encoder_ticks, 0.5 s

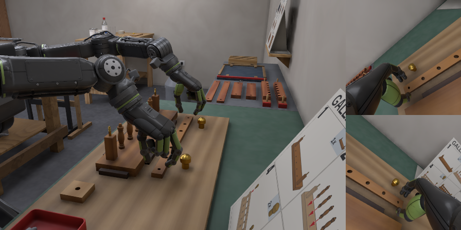R joints 107 31 -108 77 -105 62 -121, 646 -175 918, 0 0 -100, 99 -11 0, 35, tips 15 22 125, 24 72 126, 7 72 125, -10 41 66, -21 39 59. L joints 99 27 -96 63 78 -60 35, 683 162 919, 1 0 -100, -99 11 -1, 36, tips 15 -21 124, 24 -72 125, 7 -73 125, -10 -40 66, -21 -39 60. Torso joints 299. Base. Camera 763 -737 1243, -14 92 -36, 99 15 0
3268,2398,820,2927,854,2758,671,35,15,22,125,24,72,126,7,72,125,-10,41,66,-21,39,59,3177,2354,958,2767,2932,1363,2442,36,15,-21,124,24,-72,125,7,-73,125,-10,-40,66,-21,-39,60,299,0,0,2048

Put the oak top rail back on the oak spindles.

3244,2400,812,2933,831,2734,686,35,15,22,125,24,72,126,7,72,125,-10,41,66,-21,39,60,3152,2362,952,2786,2906,1383,2469,36,15,-21,124,24,-72,125,7,-73,125,-10,-40,66,-22,-39,60,299,0,0,2048
